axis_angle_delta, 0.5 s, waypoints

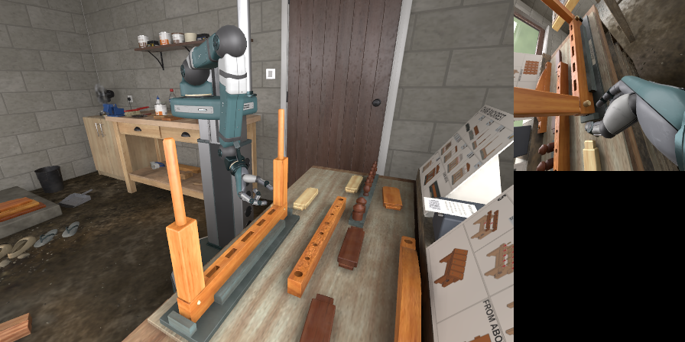R 268 444 852, -8 98 -18, 76 -6 -64, 23, tips 15 20 124, 15 73 125, 6 44 75. Base. Camera 904 786 1199, -81 -48 -34, -50 86 -2

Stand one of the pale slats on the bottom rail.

position: -8.4 -1.4 -1.5; rotation: -0.43 -0.60 0.67 42.6; gripper: 2.5; thumb: 0.0 -0.2 0.0; index: 0.0 0.1 0.0; middle: 0.0 0.0 0.0
base: 0.0 0.0 0.0
